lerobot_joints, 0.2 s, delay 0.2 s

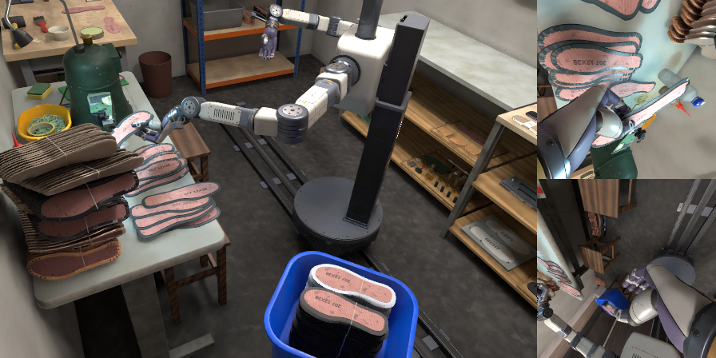R joints 70 48 -64 87 -53 81 -81, 525 -113 914, -37 93 1, 13 6 -99, 46, tips 15 16 125, 21 77 126, 4 77 126, -13 78 122, -27 80 109. L joints 81 89 -85 85 -119 34 28, 590 698 920, 95 32 5, -1 -12 99, 0, tips 15 -36 124, 21 -51 125, 4 -51 124, -12 -47 122, -28 -49 110. Torso joints 537. Base. Camera -268 1544 1706, 30 -70 -65, -89 -44 6
{"right_j1.pos": 70.1, "right_j2.pos": 48.4, "right_j3.pos": -64.0, "right_j4.pos": 86.8, "right_j5.pos": -52.8, "right_j6.pos": 81.2, "right_j7.pos": -81.2, "right_grip.pos": 48, "right_thumb_x.pos": 15.3, "right_thumb_y.pos": 16.1, "right_thumb_z.pos": 124.8, "right_index_x.pos": 21.1, "right_index_y.pos": 77.3, "right_index_z.pos": 125.6, "right_middle_x.pos": 4.2, "right_middle_y.pos": 77.3, "right_middle_z.pos": 125.6, "right_ring_x.pos": -12.7, "right_ring_y.pos": 78.1, "right_ring_z.pos": 121.7, "right_little_x.pos": -27.3, "right_little_y.pos": 80.3, "right_little_z.pos": 109.0, "left_j1.pos": 81.0, "left_j2.pos": 89.5, "left_j3.pos": -85.3, "left_j4.pos": 85.2, "left_j5.pos": -118.6, "left_j6.pos": 34.5, "left_j7.pos": 27.6, "left_grip.pos": 0, "left_thumb_x.pos": 15.2, "left_thumb_y.pos": -35.7, "left_thumb_z.pos": 124.2, "left_index_x.pos": 21.3, "left_index_y.pos": -50.7, "left_index_z.pos": 125.2, "left_middle_x.pos": 4.0, "left_middle_y.pos": -50.7, "left_middle_z.pos": 123.5, "left_ring_x.pos": -12.3, "left_ring_y.pos": -47.0, "left_ring_z.pos": 121.6, "left_little_x.pos": -27.9, "left_little_y.pos": -49.1, "left_little_z.pos": 109.6, "t1.pos": 537.1, "forward.pos": 0.0, "left.pos": 0.0, "turn_left.pos": 0.0}

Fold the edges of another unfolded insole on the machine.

{"right_j1.pos": 70.0, "right_j2.pos": 48.5, "right_j3.pos": -64.0, "right_j4.pos": 86.9, "right_j5.pos": -52.8, "right_j6.pos": 81.2, "right_j7.pos": -81.2, "right_grip.pos": 48, "right_thumb_x.pos": 15.4, "right_thumb_y.pos": 16.1, "right_thumb_z.pos": 124.8, "right_index_x.pos": 21.1, "right_index_y.pos": 77.5, "right_index_z.pos": 125.7, "right_middle_x.pos": 4.3, "right_middle_y.pos": 77.5, "right_middle_z.pos": 125.7, "right_ring_x.pos": -12.9, "right_ring_y.pos": 78.2, "right_ring_z.pos": 121.1, "right_little_x.pos": -27.3, "right_little_y.pos": 80.4, "right_little_z.pos": 109.0, "left_j1.pos": 79.9, "left_j2.pos": 86.5, "left_j3.pos": -84.4, "left_j4.pos": 77.5, "left_j5.pos": -123.0, "left_j6.pos": 36.2, "left_j7.pos": 33.6, "left_grip.pos": 0, "left_thumb_x.pos": 16.1, "left_thumb_y.pos": -46.8, "left_thumb_z.pos": 120.4, "left_index_x.pos": 20.3, "left_index_y.pos": -41.8, "left_index_z.pos": 121.5, "left_middle_x.pos": 4.0, "left_middle_y.pos": -50.5, "left_middle_z.pos": 123.4, "left_ring_x.pos": -11.5, "left_ring_y.pos": -44.4, "left_ring_z.pos": 120.3, "left_little_x.pos": -27.7, "left_little_y.pos": -49.9, "left_little_z.pos": 109.6, "t1.pos": 537.1, "forward.pos": 0.1, "left.pos": -0.1, "turn_left.pos": 0.0}
